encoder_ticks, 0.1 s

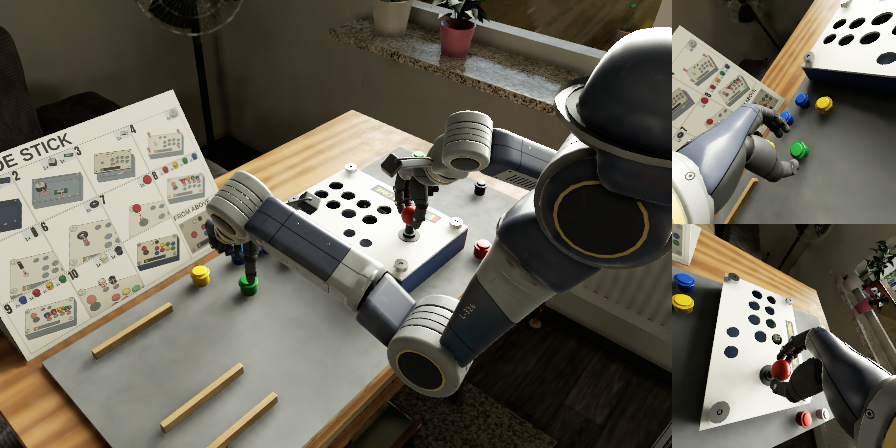R joints -9 17 -37 100 -25 -103 67, 404 -48 112, 0 0 -100, 87 -49 0, 31, tips 16 23 125, 24 69 125, 7 70 125, -10 43 56, -22 41 51. L joints 9 26 2 76 22 -74 -40, 545 216 75, 1 0 -100, -88 47 -1, 45, tips 15 -17 124, 24 -77 125, 7 -77 125, -10 -40 66, -22 -39 59. Torso joints 684. Base. Camera -35 630 715, 53 -58 -62, -73 -68 2
1948,2239,1623,3187,1760,876,2808,31,16,23,125,24,69,125,7,70,125,-10,43,56,-22,41,51,2147,2342,2074,2916,2300,1205,1595,45,15,-17,124,24,-77,125,7,-77,125,-10,-40,66,-22,-39,59,684,0,0,2048

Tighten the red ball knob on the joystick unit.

2042,2156,1625,3268,1835,1041,2511,39,15,18,125,24,74,125,7,75,125,-10,42,58,-21,40,52,2147,2342,2074,2916,2300,1205,1595,45,15,-17,124,24,-77,125,7,-77,125,-10,-40,66,-21,-39,59,684,0,0,2048
